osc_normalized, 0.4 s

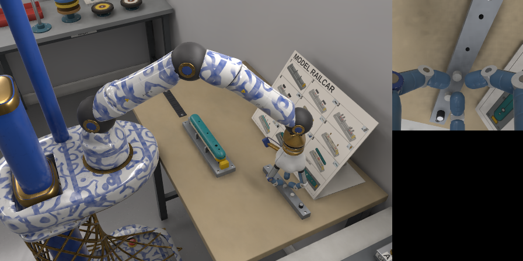R 528 -311 40, -1 0 -100, 98 -18 -1, 20, tips 0 -18 132, 15 9 133, -15 9 132. Base. Camera -10 -893 950, 29 68 -67, 91 -42 -3

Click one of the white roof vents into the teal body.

[-0.005, -0.008, -0.061, 0.000, 0.000, 0.000, 0.72, 0.000, 0.000, 0.000, 0.000, 0.000, 0.000, 0.000, 0.000, 0.000, 0.000, 0.000, 0.000]
